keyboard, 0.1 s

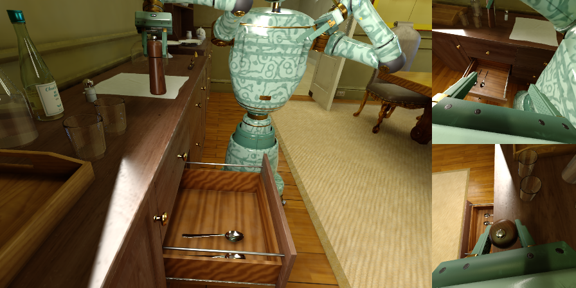R -189 104 761, 8 83 -56, -99 0 -14, 47. L 347 55 949, -77 62 -12, -3 15 99, 110. Camera 833, 2 49 87, 100 -4 0

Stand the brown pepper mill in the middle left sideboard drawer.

R> d7 r2 s22 e2 j1 x10
